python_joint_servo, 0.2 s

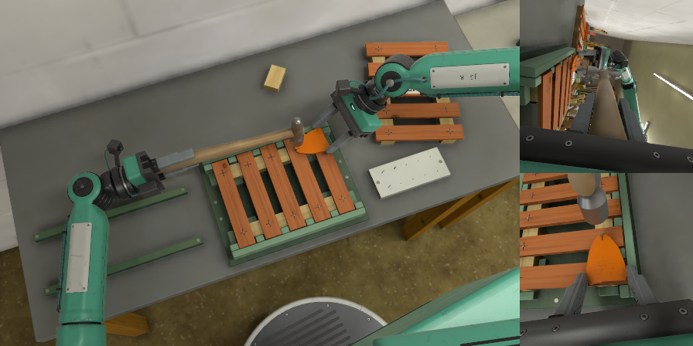R joints 80 57 -110 103 -63 38 -64, 534 -202 60, 2 64 -77, 100 -5 -1, 54. L joints 31 29 -37 77 134 -74 -1, 588 89 134, -13 -99 7, 3 7 100, 32. Torso joints 721. Base. Camera 198 132 1060, 30 -16 -94, -45 -89 0
right.servo_j([1.389, 0.993, -1.921, 1.793, -1.093, 0.655, -1.122])
right.gripper.move(0.054)
left.servo_j([0.537, 0.500, -0.641, 1.340, 2.336, -1.287, -0.020])
left.gripper.move(0.032)
torso.move(0.721)
base.move(0.000, 0.000, 0.000)

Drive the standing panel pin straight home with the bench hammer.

right.servo_j([1.387, 0.989, -1.913, 1.782, -1.084, 0.677, -1.153])
right.gripper.move(0.044)
left.servo_j([0.530, 0.492, -0.632, 1.332, 2.354, -1.295, -0.029])
left.gripper.move(0.000)
